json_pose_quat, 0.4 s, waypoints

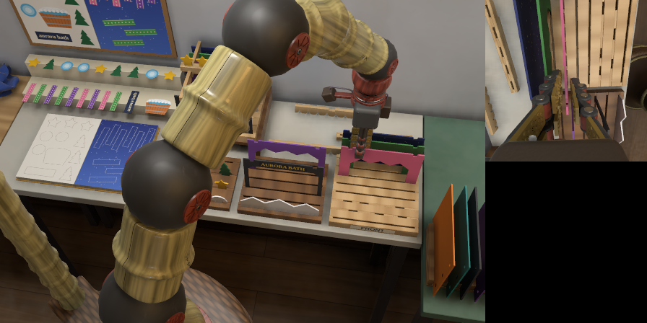R 644 36 133, 0 0 -100, -84 -55 0, 12. Base. Camera -62 -368 1172, 39 45 -81, 70 -71 -6
{"arm": {"position": [0.644, 0.036, 0.133], "rotation": [0.000, 0.879, -0.476, 0.002], "gripper": 0.012}, "base": [0.000, 0.000, 0.000]}

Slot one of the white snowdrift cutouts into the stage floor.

{"arm": {"position": [0.643, 0.037, 0.140], "gripper": 0.013}}
